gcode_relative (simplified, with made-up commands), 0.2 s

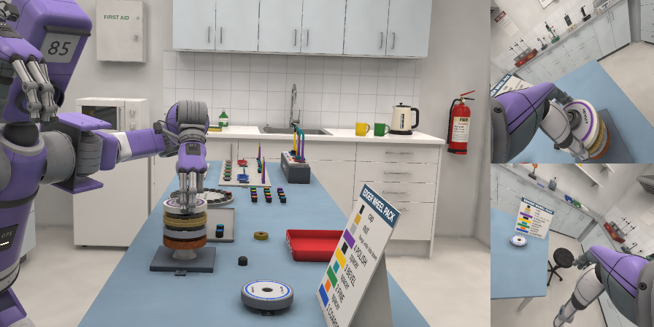R 370 -198 364, 0 0 -100, 100 0 0, 96, tips 15 -12 123, 21 106 124, 4 106 125, -13 107 122. L 376 221 142, -2 -4 -100, -64 76 -2, 94, tips 15 6 124, 24 -104 125, 6 -102 126, -10 -40 61. Base. Camera 1038 -720 427, -47 87 -17, 88 48 3

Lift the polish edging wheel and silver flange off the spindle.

T2 G91 G1 X0.1 Y0.3 Z9.1 A0.0 B0.0 C0.0 S79.5
T2 M100 (ring) 0.0 -1.0 -2.5
